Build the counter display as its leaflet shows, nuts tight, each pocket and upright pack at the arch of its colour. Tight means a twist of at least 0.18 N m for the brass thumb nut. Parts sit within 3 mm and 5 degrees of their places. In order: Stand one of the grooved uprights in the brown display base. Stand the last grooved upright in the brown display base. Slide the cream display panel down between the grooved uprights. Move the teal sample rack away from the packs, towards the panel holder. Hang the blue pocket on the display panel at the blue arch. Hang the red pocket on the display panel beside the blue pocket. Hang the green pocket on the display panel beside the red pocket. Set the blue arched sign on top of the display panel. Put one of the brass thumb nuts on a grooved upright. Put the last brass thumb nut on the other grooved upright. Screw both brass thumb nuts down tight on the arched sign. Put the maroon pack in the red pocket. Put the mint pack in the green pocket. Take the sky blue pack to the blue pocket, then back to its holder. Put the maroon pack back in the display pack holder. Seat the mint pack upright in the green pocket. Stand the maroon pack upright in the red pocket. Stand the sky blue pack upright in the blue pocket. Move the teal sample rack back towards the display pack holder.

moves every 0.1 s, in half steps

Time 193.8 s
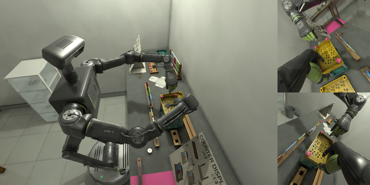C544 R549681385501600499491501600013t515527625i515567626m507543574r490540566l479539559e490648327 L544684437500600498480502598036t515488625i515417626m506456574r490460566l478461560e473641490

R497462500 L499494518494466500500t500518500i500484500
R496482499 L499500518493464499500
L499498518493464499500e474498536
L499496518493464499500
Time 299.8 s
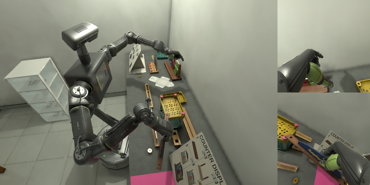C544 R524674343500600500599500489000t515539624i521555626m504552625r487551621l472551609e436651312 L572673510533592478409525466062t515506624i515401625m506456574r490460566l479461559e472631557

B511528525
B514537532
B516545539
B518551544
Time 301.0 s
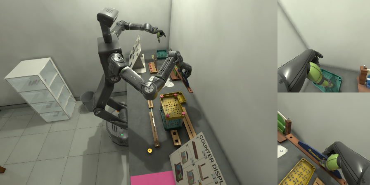C544 R577673469500600499595501530000t515539624i521555626m504552625r487551621l472551609e507651400 L553674641540592493431524432062t515506624i515401625m506456574r490460566l479461559e443630639

B514540536
B511532528
B509523521
B505513512
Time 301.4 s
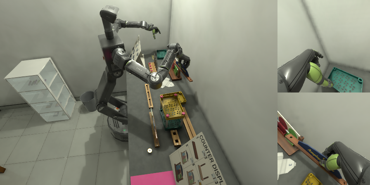C544 R580673494500600499593500538000t515539624i521555626m504552625r487551621l472551609e518650422 L542674664540592496437524427062t515506624i515401625m506456574r490460566l479461559e432630655

hold
hold
hold
hold
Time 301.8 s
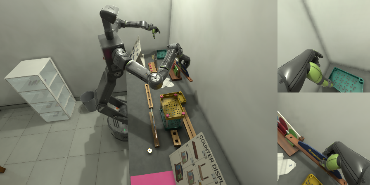C544 R580674493500600499593500538000t515539624i521555626m504552625r487551621l472551609e518650424 L542673663540592496437525427062t515506624i515401625m506456574r490460566l479461559e431630656

hold
hold
hold
hold
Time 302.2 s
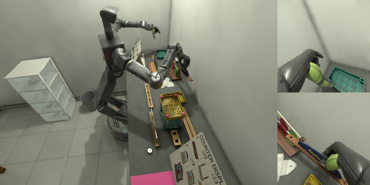C544 R580674495500600499592500538000t515539624i521555626m504552625r487551621l472551609e519651425 L542674664540592496437524427062t515506624i515401625m506456574r490460566l479461559e431631656

hold
R497496511 L501496493503504500500
R498492531500502500500 L505496491503510500500
R499488557500506500500 L511498486504520501500
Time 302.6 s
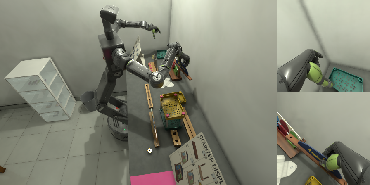C544 R580673499500600499593500537000t515539624i521555626m504552625r487551621l472551609e521651427 L543673663539592496433526431062t515506624i515401625m506456574r490460566l479461559e431630656

R499484579500506500500 L515498481506526500500
R498482592499506499500 L516496477507530501500
R498482598499508499500 L516496474509534503500
R497484596499508499500 L519496474508536500500
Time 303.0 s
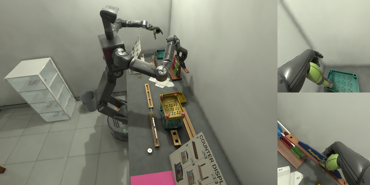C544 R581670519500600498595501532000t515539624i521555626m504552625r487551621l472551609e530652444 L548673658537593492418528450062t515506624i515401625m506456574r490460566l479461559e433630656

R497486596500508500500 L519494471508536500500
R498494598500508500500 L519494471507534501500
R498500598500508500500e519488593 L519494471508534500500
R498506598501508499500 L519494471510534501500
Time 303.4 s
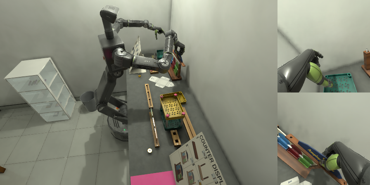C544 R581669541499600498597501526000t515539624i521555626m504552625r487551621l472551609e536650465 L552673652534593488408530475062t515506624i515401625m506456574r490460566l479461559e437629655

R498508595500508497500 L519494471510534501500
R498510589499508499500 L520494470508534500500e532504492
R499506582500506500500 L519496471508534500500e537504491
R500504561501504499500 L520494470510536501500
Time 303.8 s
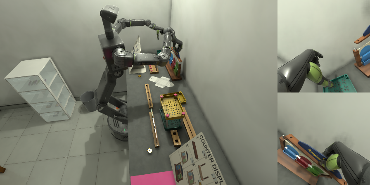C544 R581672561499600497598501521000t515539624i521555626m504552625r487551621l472551609e537648485 L557673647530595486405530501062t515506624i515401625m506456574r490460566l479461559e443630654

R498502537501504499500 L519494468510536501500
R498498514 L519494468508534500500
L519494468508534500500
L519494468510534501500
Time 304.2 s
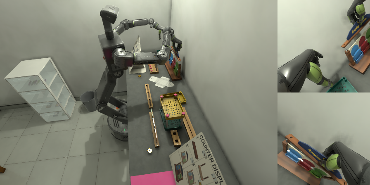C544 R581672565500600497598500519000t515539624i521555626m504552625r487551621l472551609e536648490 L562672641525596485408528527062t515506624i515401625m506456574r490460566l479461559e452633651

Rt498511496i500494498 L520494470510534501500
L518496473507534501500
L516496474507530501500
L511496480506522500500
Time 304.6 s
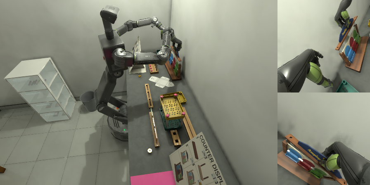C544 R581672565500600497598500519000t515539624i521555626m504552625r487551621l472551609e536648490 L566672635521597485417525549062t515506624i515401625m506456574r490460566l479461559e462635646

L505494486504514498500
L501496493
L498496496501502501500
hold
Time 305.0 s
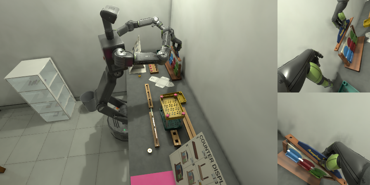C544 R581672565500600498598500519000t515539624i521555626m504552625r487551621l472551609e536648490 L566671634520597485419525554062t515506624i515401625m506456574r490460566l479461559e465635644

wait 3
R498496496 L498496496
L498496493
hold
hold
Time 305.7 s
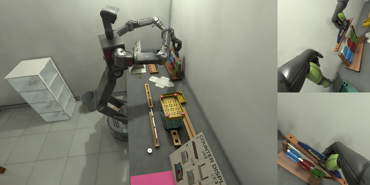C544 R581672564500600498598500519000t515539624i521555626m504552625r487551621l472551609e536648490 L567671634519597485419524553062t515506624i515401625m506456574r490460566l479461559e466635644

hold
R499500499501498499500
R499500501503496497500
R496502504504494496500
R494504506504492493500
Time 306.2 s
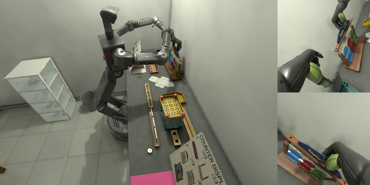C544 R581673566502600499598498522000t515539624i521555626m504552625r487551621l472551609e536649490 L567671634520597485419524553062t515506624i515401625m506456574r490460566l479461559e466635644

R496504504503494494500
R497502503503496497500
hold
R499498499501498499500
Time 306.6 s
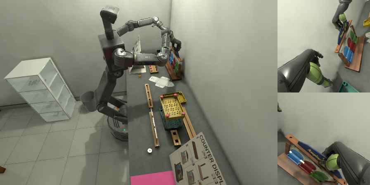C544 R581674567505600501597495525000t515539624i521555626m504552625r487551621l472551609e536650489 L567671634520597485419524553062t515506624i515401625m506456574r490460566l479461559e466635644

hold
hold
R497502497
R497508497
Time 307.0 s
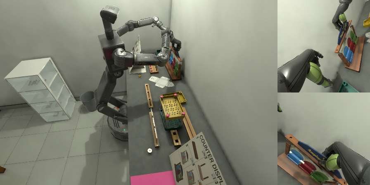C544 R581674567505600501596494526000t515539624i521555626m504552625r487551621l472551609e536651488 L567671634520597485419524553062t515506624i515401625m506456574r490460566l479461559e466635644

R497510497
R497508497
R498508496
R498508496
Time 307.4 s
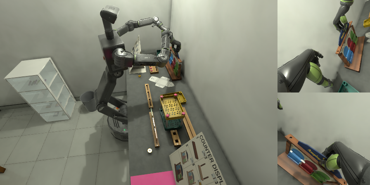C544 R580677567505600501596494526000t515539624i521555626m504552625r487551621l472551609e535652488 L567671634520597485419524553062t515506624i515401625m506456574r490460566l479461559e466635644

R500506494
R500506494503502500500
R503508494
R506512497
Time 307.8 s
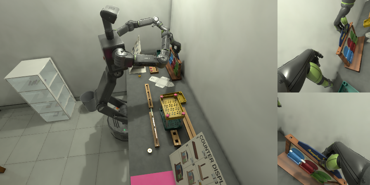C544 R581679566505600502597494525000t515539624i521554626m504552625r487551621l472551609e535654487 L567671634520597485419524553062t515506624i515401625m506456574r490460566l479461559e466635644

R506514500
R503514500t500511496m500494497
R501510499
R500506497
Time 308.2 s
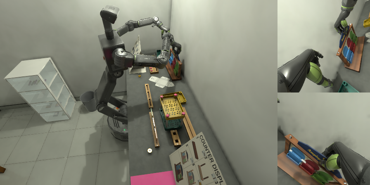C544 R582682567505600502597494525000t515539624i521554626m504552625r487551621l472551609e535655487 L567671634520597485419524553062t515506624i515401625m506456574r490460566l479461559e466635644

hold
hold
Rt499508497i500496498m501496497
Rt500503499i500499499m500499499
Rt500499500i500501500m500501500r500501500l500501500
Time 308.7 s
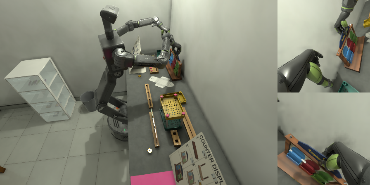C544 R582683567505600502597494525000t515539624i522555625m504552625r487551621l472551609e535655487 L567671634520597485419524553062t515506624i515401625m506456574r490460566l479460559e466635644

Rt500497500i500503500m500503500r500504500l500504500
Rt500495500i500505500m500505500r500506500l499505500
Rt500486500i500510499m500515500r500515500l500515500
Rt500490500i500511500m500512500
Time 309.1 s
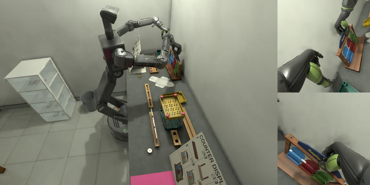C544 R582683567505600502597494525017t515530624i521562625m503562625r487561621l472561609e535655487 L567671634520597485419524553062t515506624i515401625m506456574r490460566l479461559e466635644

Ri500508500l500511500
Rr500504501l500506500
hold
L497496497
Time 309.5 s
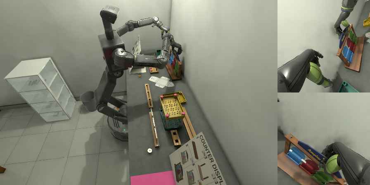C544 R582683567505600502597494525026t515526624i521568625m504567625r487568622l472569609e535655487 L567671634520597485419524553062t515506624i515401625m506456574r490460566l479461559e466635644

R498494496 L489494497500496500500
R498488496e503488500 L477488498501492501500
R497472497 L460482495502486504500e458474524
R497458497 L448476494502480507500e443470528
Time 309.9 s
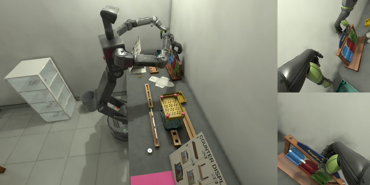C544 R582680567505600502597494525027t515526624i521568625m504567625r487568622l472570609e535653487 L562669634519597487416523549062t515506624i515401625m506456574r490460566l479461559e459632647

R494448489501498501500 L440476496502478507500
R494442478 L443474496502480507500
R487450452500496500500 L456484494502484507500
R483456431499492501500 L473486494502490504500
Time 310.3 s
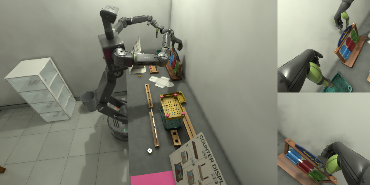C544 R581669562505600503596494527026t515526624i521568625m504567625r487568622l472570609e537649483 L551665634516598491408518536062t515506624i515401625m506456574r490460566l479461559e447627652

R481466418499492501500
R480474417499492501500 L496496496
R481480435500494503500
R486486459500496503500 L497498500500498500500
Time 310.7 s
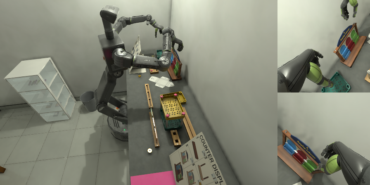C544 R577663546504600503595495532026t515526624i521568625m504567625r487568622l472570609e537649469 L549664633515598491408517534062t515506624i515401625m506456574r490460566l479461559e446626653

R492492479499498501500i500499500
L499498499500500500500
hold
hold
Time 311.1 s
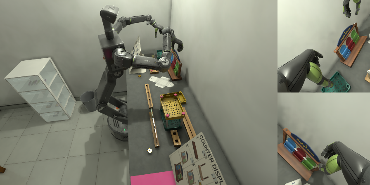C544 R576662544503600502594496533026t515526624i521567625m504567625r487568622l472570609e537649467 L549664633515598491407517534062t515506624i515401625m506456574r490460566l479461559e446626653

hold
Lt500501500i501499500m500500504
Lt500503500i504497500m499499521
Lt501505499i506495499m499478542
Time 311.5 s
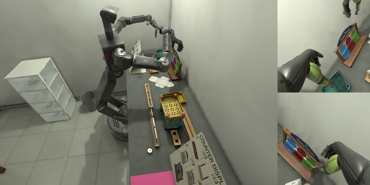C544 R576662544503600502594496533026t515526624i521567625m504567625r487568622l472570609e537649467 L549664633515598491407517534065t514508624i518398625m505457587r490460566l479461559e446626653

Lt501505499i507495499m500445545
Lm501446530
Lm501459510
Lm501481500
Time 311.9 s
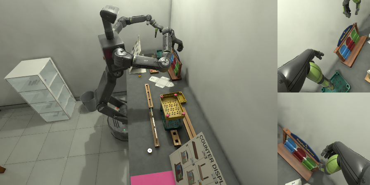C544 R576662544503600502594496533026t515526624i521567625m504567625r487568622l472570609e537649467 L549664633515598491407517534096t515512623i523394624m506400626r490460566l479461559e446626653

hold
B499500499
B492501493
B479503482
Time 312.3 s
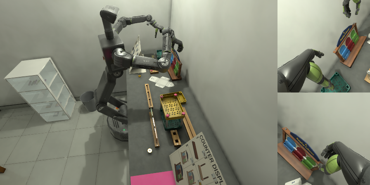C544 R575663541503600502595497532026t515526624i521567625m504567625r487568622l472570609e535649466 L550665632515599491408517535096t515512623i524394624m506394625r490460566l479461559e445626652

B465506470
B453508461
B445510455
B443511452
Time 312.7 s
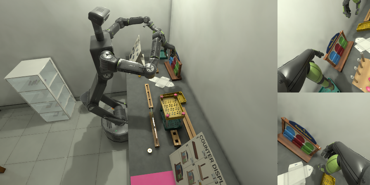C544 R553662519504600502598496520026t515526624i521567625m504567625r487568622l472570609e509649451 L539664612514598489413517546096t515512623i524394624m506394625r490460566l479461559e440626648

B446510454
B452508459
B463506468
B476504479
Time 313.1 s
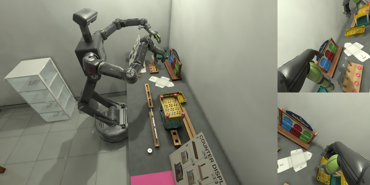C544 R533662503504600501600496508026t515526624i521567625m504567625r487568622l472570609e479649439 L529664596513598488419517556096t515512623i524394624m506394625r490460566l479461559e436626641

B491502491
hold
hold
hold
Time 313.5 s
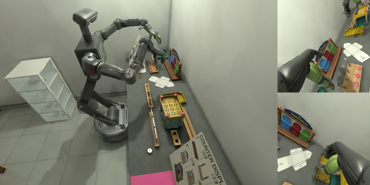C544 R534663502503600501600496508026t515526624i521567625m504567625r487568622l472570609e475649438 L531665596512599488419517556096t515512623i524394624m506394625r490460566l479461559e435626641

hold
hold
hold
hold
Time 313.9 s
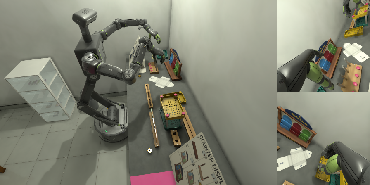C544 R532662502504600501600496508026t515526624i521567625m504567625r487568622l472570609e475649438 L529664596513598488419517556096t515512623i524394624m506394625r490460566l479461559e434626641

hold
hold
L493502485500498500500t500490501i500505501m500507500
L485508469500494500500t500484501i500512501m500513500
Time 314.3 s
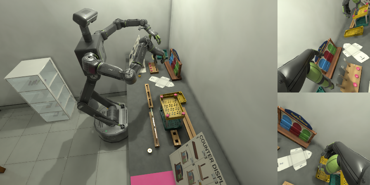C544 R533662502504600501600496508026t515526624i521567625m504567625r487568622l472570609e475649438 L529665594512598488419517555094t516507624i523397625m506397625r490460566l479461559e435626641

L477518448501488501500t500485501i500513501m500513500
L471526429503484503500t499488500i500511500m500513500
L470534416502484504500t499487500i500511500m500512500
L468536412500482503500t500486500i500511500m500512500
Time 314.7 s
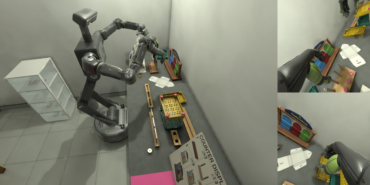C544 R532662502504600501600496508026t515526624i521567625m504567625r487568622l472570609e475649438 L524672579511599490413514546061t515490624i523413626m506414625r490460566l479461559e436625640

L467536410500480503500t500494500i500511500m500512500e531488477
L465536409500480503500t500497500i500509500m500505500
L467536410500480503500t500498500i500505500m500505500
L465538409502480504500i500503500
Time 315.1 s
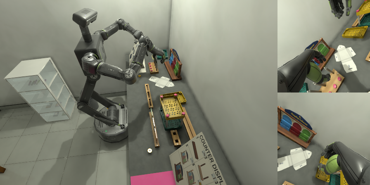C544 R532662502504600501600496508026t515526624i521567625m504567625r487568622l472570609e475649438 L516680559510599492406512533046t515484625i523423626m506423625r490460566l479461559e443624634

L467536410500480503500t501500500m500501500
L467536410500480503500t500495499i500504499m500503499r500499498l500500499
L467536416500482503500t500498500i500502500m500501500r500499500l500501500e556512432
L466540423502480504500t500493499i500504499m500503499r500500498l500500499
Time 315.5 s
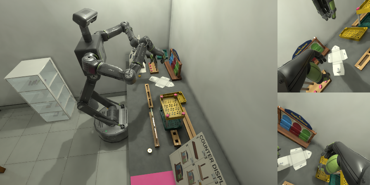C544 R533662502504600501600496508026t515526624i521567625m504567625r487568622l472570609e475649438 L509689540508599494402509520040t515481624i523426625m506425625r490459565l479461559e456627621

L462546450502476504500t500501500i500499500m500499500r500500501l500500501
L457552478502472504500
L455562512502470504500m500499501r500500501
L454568537500468506500
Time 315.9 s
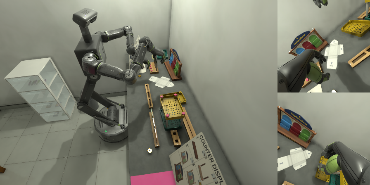C544 R533662502504600501600496508026t515526624i521567625m504567625r487568622l472570609e475649438 L500702537506600497400506498041t515481624i523425625m506425625r490460566l478461560e462634612

L452572548502466507500e494546506
L453570549502466507500e493542504
L456566546502468507500e492542503
L459562541503470506500e490544507
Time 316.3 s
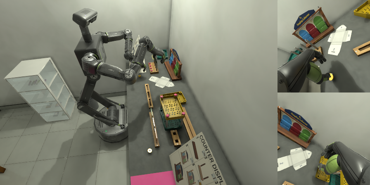C544 R532662502504600501600496508026t515526624i521567625m504567625r487568622l472570609e475649438 L490717548501600499404501473041t515481624i523425625m506425625r490460566l478461560e460644614

L470544529502478504500e492532506
L479528519500486503500e496518499
L490512510501492501500e499508501
hold
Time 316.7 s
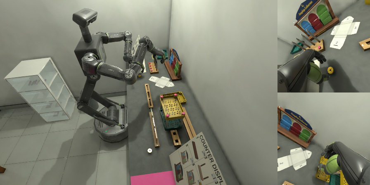C544 R532662502504600501600496508026t515526624i521567625m504567625r487568622l472570609e475649438 L487723552499600500407499464041t515481624i523425625m506425625r490460566l478461560e459649615

L497498500
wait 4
L499498501
hold
hold
hold
L497508500
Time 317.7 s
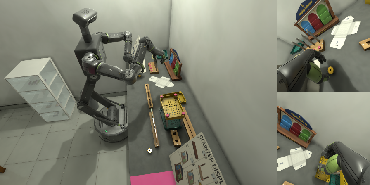C544 R532662502504600501600496508026t515526624i521567625m504567625r487568622l472570609e475649438 L487723552499600500407499464041t515481624i523425625m506425625r490460566l478461560e459649615

L496518499
L494528497499502499500
L494532497
L496532499
